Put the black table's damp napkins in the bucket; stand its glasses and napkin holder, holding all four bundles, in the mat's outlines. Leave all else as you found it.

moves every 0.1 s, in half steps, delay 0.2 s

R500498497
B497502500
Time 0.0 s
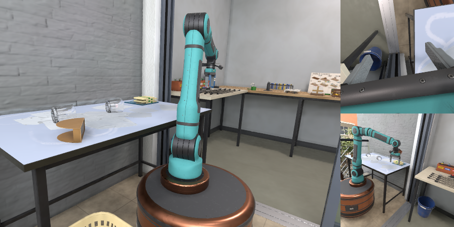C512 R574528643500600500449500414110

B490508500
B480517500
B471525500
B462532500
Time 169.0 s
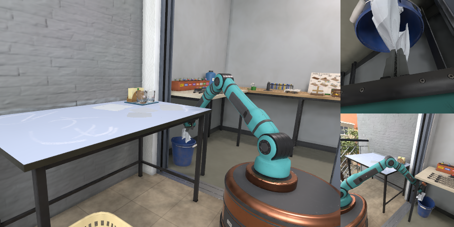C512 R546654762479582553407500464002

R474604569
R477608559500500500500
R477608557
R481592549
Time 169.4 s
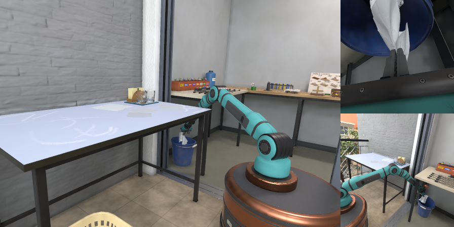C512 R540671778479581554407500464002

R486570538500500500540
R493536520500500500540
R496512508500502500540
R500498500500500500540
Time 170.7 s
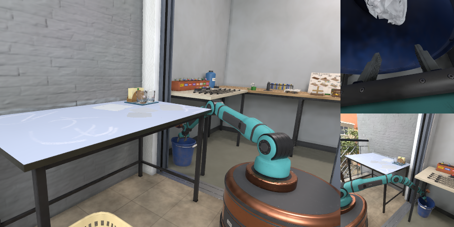C512 R536691788479582553407500464070

hold
hold
R509474481
R516452461
R525422437
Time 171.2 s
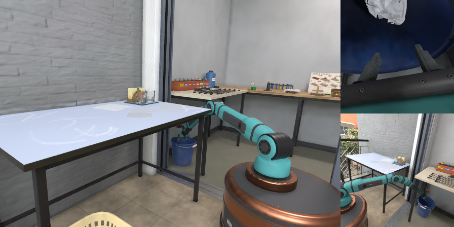C512 R536691788479582553407500464070

R529408421
R534402411497502500500
R536402407496502498503
R538408403493500498500
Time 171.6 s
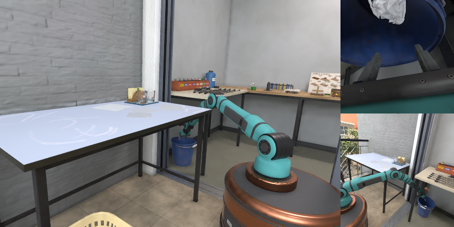C512 R540680779479582554407500464070

R538416397493500498503
R541424390492500496500
R543432386490500497504
R545438382489500496500
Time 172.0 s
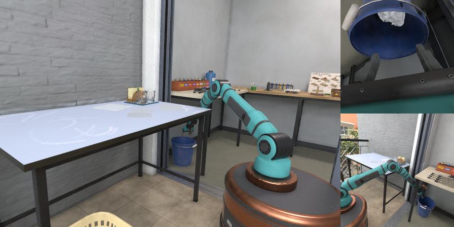C512 R546664762480583552407500464075

R545444380488500497504
R546446377488500494500
R546448377486500495504
R547448378486500495500
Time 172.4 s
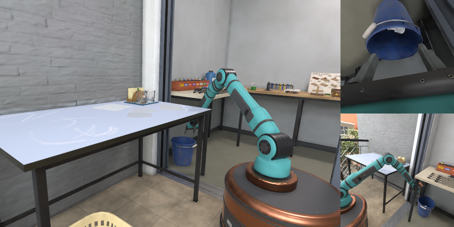C512 R554654742482586548407500464083

R547448378486500495503
R547448378489500496500
R546446377489500496504
R546448377489500496500
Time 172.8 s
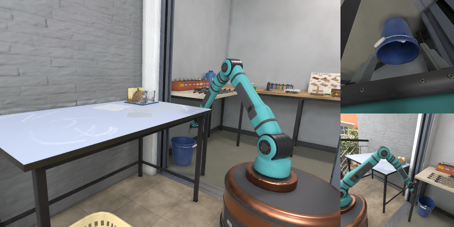C512 R563644718484590541407500464090

R547448378486500495504
R547448378486500495500
R545448382486500495500
R538456400489500496500
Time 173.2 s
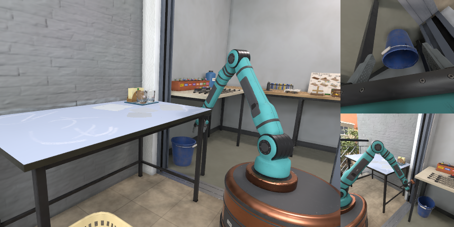C512 R570636699486592536407500464098

R529466421492500496500
R518480454
R508490477
hold
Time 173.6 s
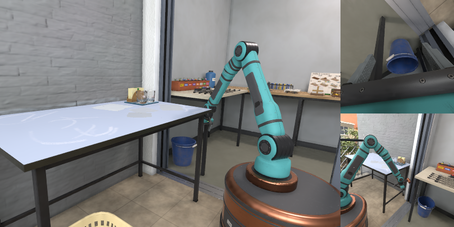C512 R577628681488595531407500464098

hold
hold
R507474482497500500500
R514448465494500499500
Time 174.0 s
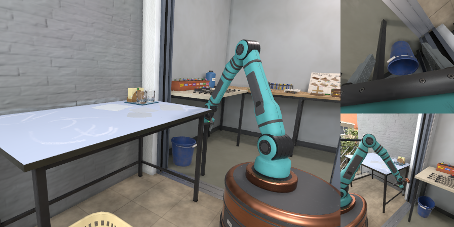C512 R578628679489595529407500464098

R523416443493500498500
R526398434493500498500
R527384433493500498500
R525376439493500498500
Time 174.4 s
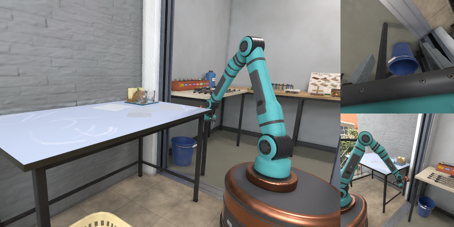C512 R581618672490596527407500464098

R520372450
R516370458496500498500
R513366468
R510364473
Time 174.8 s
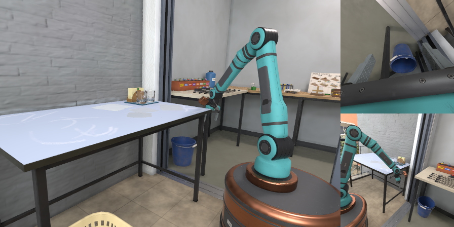C512 R585597662491597523407500464098

R506362478
R503364478500498500500
R494366472499496498500
R480372463499494498503
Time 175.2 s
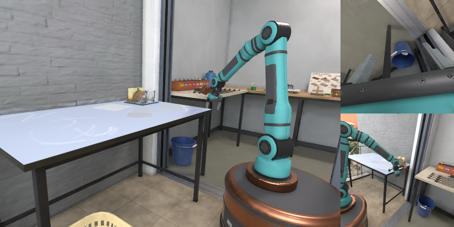C512 R586573658491597523407500464098

R458384449498490497500
R438400439499484496500
R419426431498478494500
R404450424497476492500
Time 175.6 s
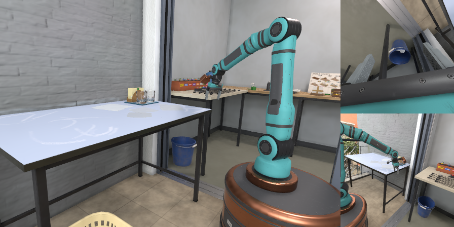C512 R582552651491597522408501460101

R393476422495476494500
R387494421495474494500
R387506421495474494500
R387510421496472495500
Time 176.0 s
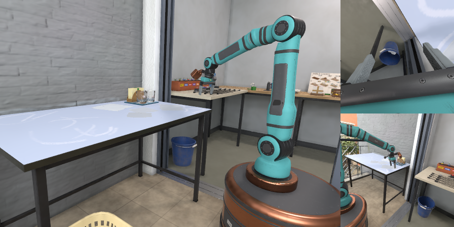C512 R565543638493598519415504447101

R387512421495472496500
R386512423495472496503
R386514423494474495500
R384514424496474495500
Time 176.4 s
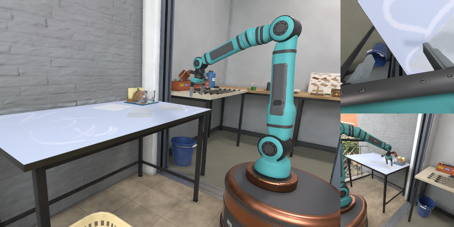C512 R545545624494599516426506433102

R386514423495474496500
R387514424495472496500
R386514423495472496500
R386514423495472496500
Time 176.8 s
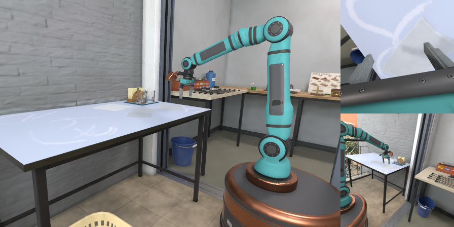C512 R525547611496599513438507422104

R386512423495474496500
R387514424493474498500
R387514424493474498500
R387514424493472498503
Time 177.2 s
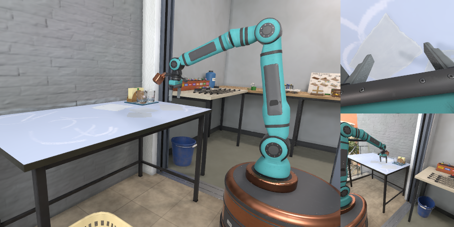C512 R505550597497600509452507413104

R386514423495472496500
R386514423493472498500
R386514423493474498500
R387512424493474498500
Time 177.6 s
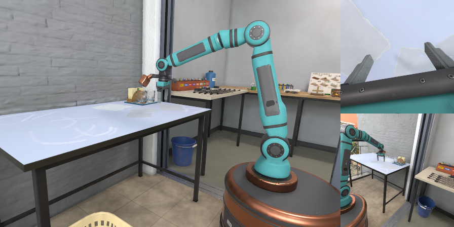C512 R485552584498600506467505406107

R388512426494474499500
R393512430494474499500
R410510439494478499500
R430506452496484501500
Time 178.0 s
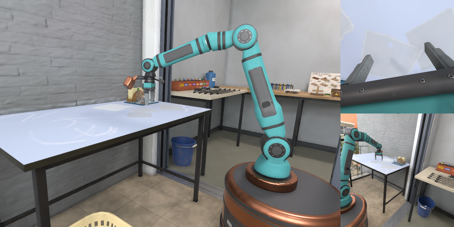C512 R465555570500600502483502401107

R460502472497490500500
R484500489498496501500
R497498500
hold
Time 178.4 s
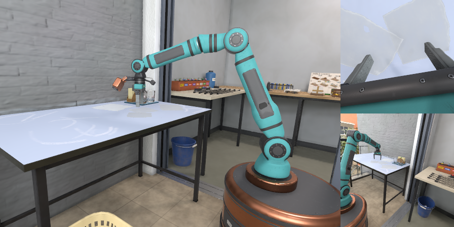C512 R453556562500600500493500400107

hold
R503498500
hold
R506500501
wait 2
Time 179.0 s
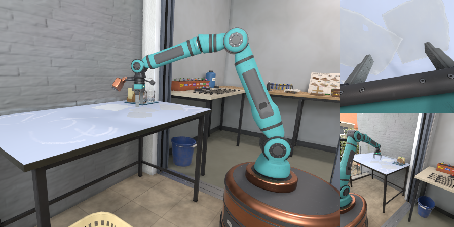C512 R453556562500600500493500400107

hold
R501514502
R501534502
R501550502
R501550502
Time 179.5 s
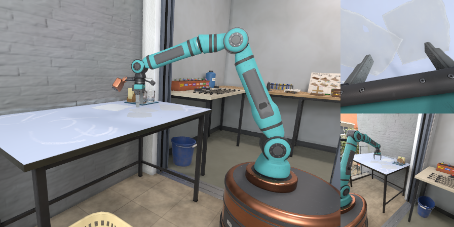C512 R453557562500600500493500400107

R503540500
R503530500
R503516500
hold
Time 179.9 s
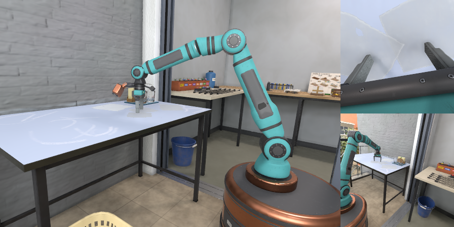C512 R453566562500600500493500400107

R503502500500500500460
R503502500500500500460
R503502500500500500460
R503502500500500500460
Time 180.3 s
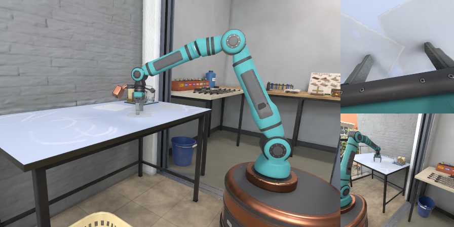C512 R453568562500600500493500400107

R501502502500500500460
R501502502500500500490
R503502500500500500490
R502502499500500500490
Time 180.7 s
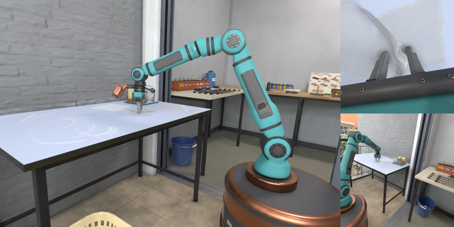C512 R453568563500600500493500400030

R502502499500500500490
R503502500500500500490
R503502500500500500491
R503502500500500500492
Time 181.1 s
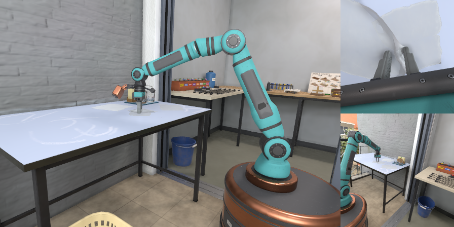C512 R453568562500600500493500400017

R503502500500500500492
R503502500500500500495
hold
hold
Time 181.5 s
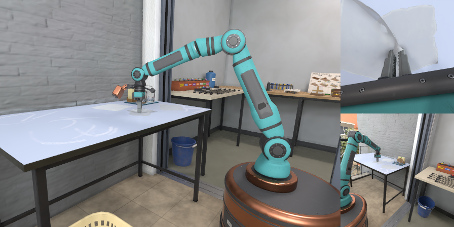C512 R453568562500600500493500400007

R503500500
R503492500
R504480502
R509452506
R517422510
